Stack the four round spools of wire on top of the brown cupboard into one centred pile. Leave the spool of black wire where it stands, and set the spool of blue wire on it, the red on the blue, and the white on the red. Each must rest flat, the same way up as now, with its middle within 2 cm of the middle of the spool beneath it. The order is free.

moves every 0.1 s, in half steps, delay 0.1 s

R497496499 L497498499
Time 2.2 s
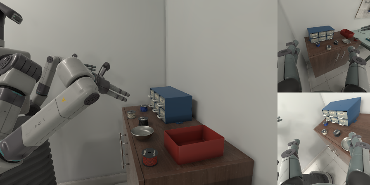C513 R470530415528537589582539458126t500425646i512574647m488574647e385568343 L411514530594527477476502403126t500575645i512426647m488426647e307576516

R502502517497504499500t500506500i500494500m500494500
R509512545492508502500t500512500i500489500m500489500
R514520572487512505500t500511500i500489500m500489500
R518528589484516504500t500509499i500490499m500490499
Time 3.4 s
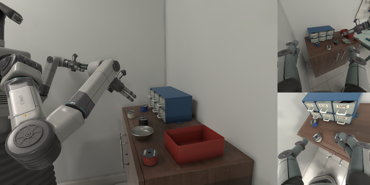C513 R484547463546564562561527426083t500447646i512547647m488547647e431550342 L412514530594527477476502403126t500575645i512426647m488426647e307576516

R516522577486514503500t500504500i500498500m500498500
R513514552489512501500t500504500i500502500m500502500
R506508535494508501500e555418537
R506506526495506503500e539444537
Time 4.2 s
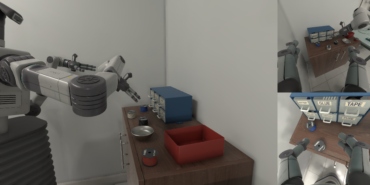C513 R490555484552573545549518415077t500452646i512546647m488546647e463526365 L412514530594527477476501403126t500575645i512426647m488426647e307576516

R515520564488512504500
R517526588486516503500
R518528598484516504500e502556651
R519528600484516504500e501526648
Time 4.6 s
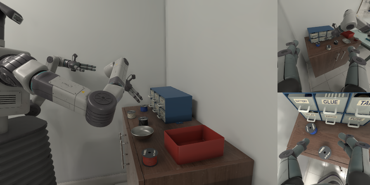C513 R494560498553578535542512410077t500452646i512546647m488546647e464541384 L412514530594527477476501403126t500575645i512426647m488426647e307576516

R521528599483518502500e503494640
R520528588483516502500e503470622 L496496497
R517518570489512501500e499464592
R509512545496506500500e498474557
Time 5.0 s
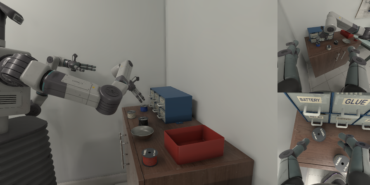C513 R499567520554583517530500404077t500452646i512546647m488546647e465539417 L412514530594527477476501403126t500575645i512426647m488426647e307576516

R504506521
R501500506
hold
R497496499
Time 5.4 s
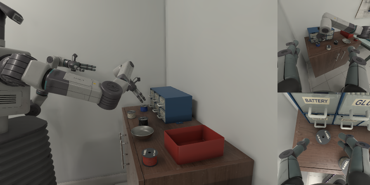C513 R500569522554583516529500404077t500452646i512546647m488546647e465537420 L411514530594527477476502403126t500575645i512426647m488426647e307576516

hold
hold
R496494497
R496492497
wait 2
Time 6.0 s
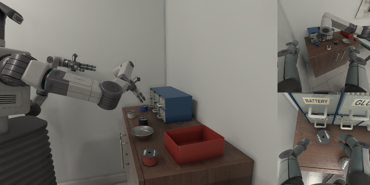C513 R500568522554583516529500404077t500452646i512546647m488546647e465537420 L412514530594527477476501403126t500575645i512426647m488426647e307576516

R498500501
R504518503e501496506
R512538505498502501500e502492508
R517548507e498500510
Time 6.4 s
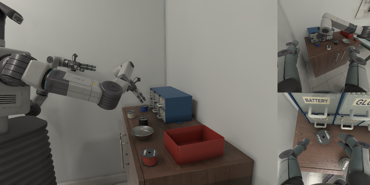C513 R501570523554583516529500404077t500452646i512546647m488546647e465537420 L411514530594527477476501403126t500575645i512426647m488426647e307576516

R513552507
R506544504
R504536503
R503524501
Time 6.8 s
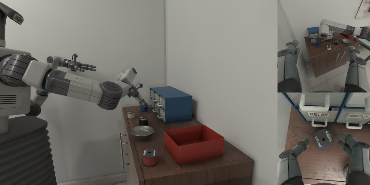C513 R504582524554583515528499404077t500452646i512546647m488546647e465538421 L412514530594527477476501403126t500575645i512426647m488426647e307576516

R500516500
R500506500
R497500499
hold
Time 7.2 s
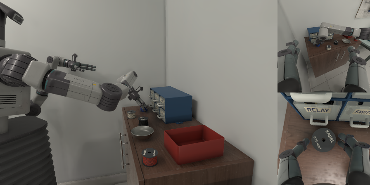C513 R505586524554583515528499404077t500452646i512546647m488546647e464539421 L412513530594527477476502403126t500575645i512426647m488426647e307576516

hold
Rt500502500i500498500m500498500
Rt500508500i500492500m500492500
Rt500511500i500488500m500488500
Rt500510500i500488500m500488500
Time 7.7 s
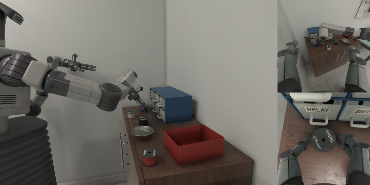C513 R504586524554583515528499404072t500455646i512544647m488544647e464539421 L412514530594527477476501403126t500575645i512426647m488426647e307576516

Rt500511500i500488500m500488500
Rt500512500i500488500m500488500
Rt500502499i500498499m500498499
Rt500505498i500496499m500497499
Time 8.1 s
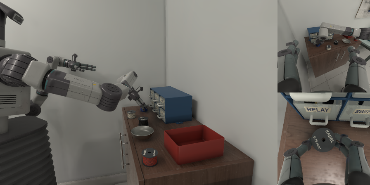C513 R504586524554583515528499404047t500467646i512531647m488530647e464539421 L412514530594527477476501403126t500575645i512426647m488426647e307576516

Rt500511497i500493498m500494498
Rt500513497i500491498m500492498
R496492500t500514497i500489498m500490498
R487476497i500489498m500489498
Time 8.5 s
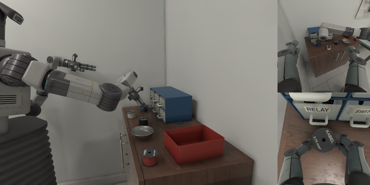C513 R504586524554583515528499404045t500468645i512530646m488530646e464539421 L412514530594527477476501403126t500575645i512426647m488426647e307576516

R479456490
R480440470502498499500
R486440446500496500500
R502456423501494502500
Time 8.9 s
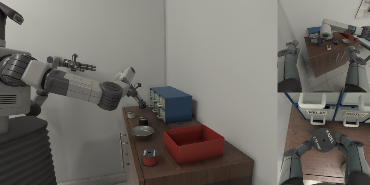C513 R501577520554583516529500404044t500468645i512530646m488530646e466537418 L411514530594527477476501403126t500575645i512426647m488426647e307576516

R516476411501494502500
R524486405498494501500
R523488403498494501500
R524488405500494500500
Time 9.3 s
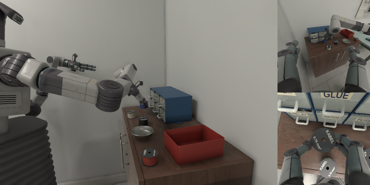C513 R505572501552583519533500406044t500468645i512530646m488530646e469533399 L412514530594527477476501403126t500575645i512426647m488426647e307576516

R524488405500492500500
R521486409500492500500
R519486414500494500500
R517488431
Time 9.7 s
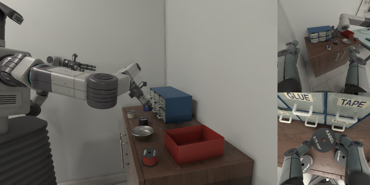C513 R510571481551583522539500408044t500468645i512530646m488530646e469523377 L412513530594527477476502403126t500575645i512426647m488426647e307576516

R511492452
R505496475498498501500
hold
R497496499
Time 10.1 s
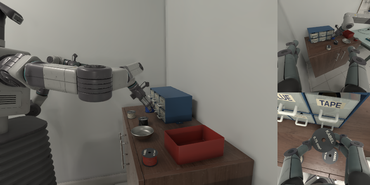C513 R512570473551583522540500408044t500468645i512530646m488530646e466515367 L412514530594527477476501403126t500575645i512426647m488426647e307576516

hold
R494494496
R480496483
R466498468
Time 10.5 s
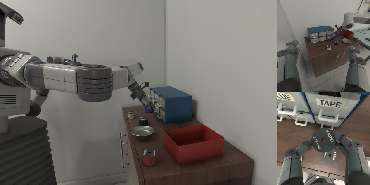C513 R510570471551583522540500408044t500468645i512530646m488530646e466514365 L412514530594527477476501403126t500575645i512426647m488426647e307576516

R460502460
R460504460
R468512467
R478520480
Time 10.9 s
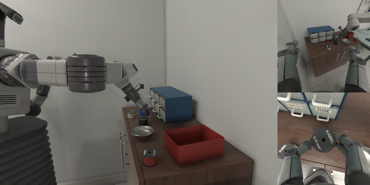C513 R503571464551583522540500408044t500468645i512530646m488530646e463507360 L411513530594527477476502403126t500575645i512426647m488426647e307576516

R487522488
R494516496
hold
hold
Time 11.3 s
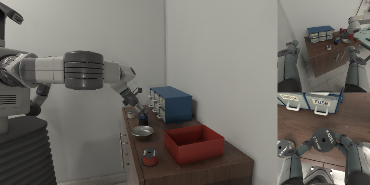C513 R502576462551583522540500408044t500468645i512530646m488530646e462505358 L412514530594527477476501403126t500575645i512426647m488426647e307576516

R497496499
R497496499
Rt500510498i500492499m500492499
Rt500503500i500497500m500497500
Rt500499500i500501500m500501500
Rt500499500i500501500m500501500
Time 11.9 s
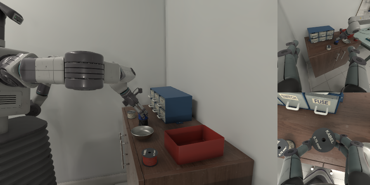C513 R502576462551583522540500408045t500468646i512531647m488530647e462506358 L412514530594527477476501403126t500575645i512426647m488426647e307576516

Rt500499500i500502500m500502500
Rt500498500i500502500m500502500
Rt500495500i500506500m500506500
Rt500489500i500513500m500511500
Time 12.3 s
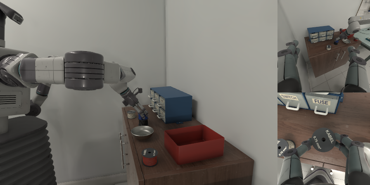C513 R502576462551583522540500408051t500465646i512533647m488532647e462506358 L412514530594527477476501403126t500575645i512426647m488426647e307576516

Rt500488500i500514500m500514500
Ri500509500
hold
hold
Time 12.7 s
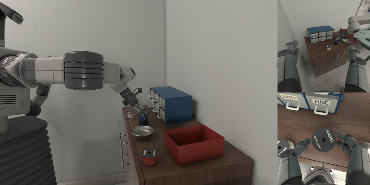C513 R502576462551583522540500408075t500454646i512546647m488545647e462506358 L412514530594527477476501403126t500575645i512426647m488426647e307576516

R497492499
R497472499
R498450492500502500500
R497442463500508500500
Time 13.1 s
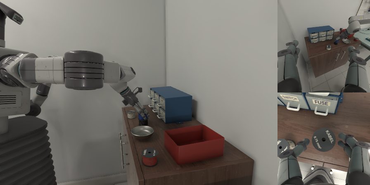C513 R501574462551583522540500408077t500452646i512547647m488547647e462505358 L412514530594527477476501403126t500575645i512426647m488426647e307576516

R496448435500514500500
R495468411501520502500
R495492397499522503500
R496504394499522503500
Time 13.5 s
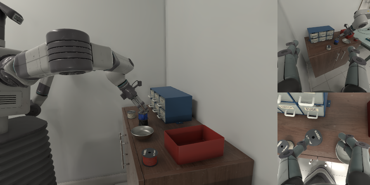C513 R501565450552584517531500405077t500452646i512547647m488547647e456491350 L411513530594527477476502403126t500575645i512426647m488426647e307576516

R497506392499524503500
R496506394499524503500
R496504394499522503500e443450471
R497504392499522503500e441456472
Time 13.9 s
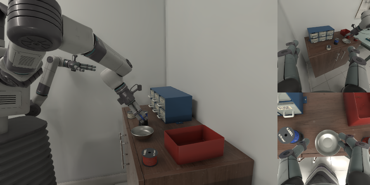C513 R500566427553585508514500401077t500452646i512547647m488547647e443475342 L412514530594527477476501403126t500575645i512426647m488426647e307576516

R494504391499524503500
R496506394499524503500
R497504396499522503500
R498504394499522503500
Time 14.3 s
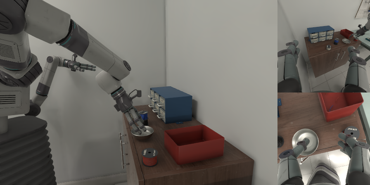C513 R500568401552586498495500400077t500452646i512547647m488547647e426464336 L411514530594527477476501403126t500575645i512426647m488426647e307576516

R497504401499522503500
R496502417501516502500
R495500442500510500500
R498498470
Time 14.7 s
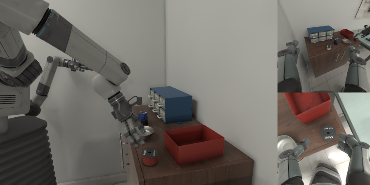C513 R499570383550586492483501402077t500452646i512547647m488547647e419460335 L412514530594527477476501403126t500575645i512426647m488426647e307576516

hold
hold
hold
R515510499e521518498
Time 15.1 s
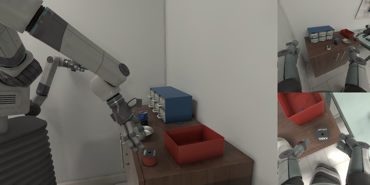C513 R499570379550586490481500402077t500452646i512547647m488547647e418459335 L412514530594527477476501403126t500575645i512426647m488426647e307576516

R533524499501500502500
R533542499
R520550499
R507546501
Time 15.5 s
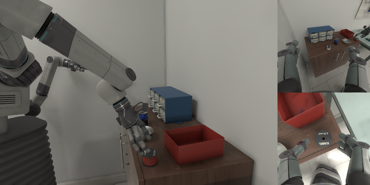C513 R505577379549587491481500402077t500452646i512547647m488547647e426465335 L412514530594527477476501403126t500575645i512426647m488426647e307576516

R498536501
R496526500
R497516499
R497508499
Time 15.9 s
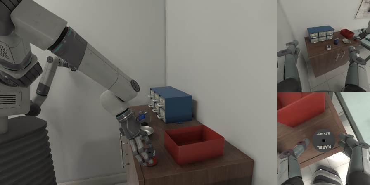C513 R506585379549587491481500402077t500452646i512547647m488547647e430468336 L411513530594527477476501403126t500575645i512426647m488426647e307576516

hold
hold
hold
Rt500506500i500495500m500495500
Rt500511500i500490500m500489500
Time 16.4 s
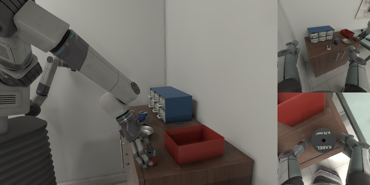C513 R506586379549587491481500402077t500452646i512547647m488547647e431468336 L411514530594527477476501403126t500575645i512426647m488426647e307576516

Rt500511500i500489500m500488500
Rt500511500i500488500m500488500
Rt500512500i500488500m500488500
Rt500508500i500492500m500493500
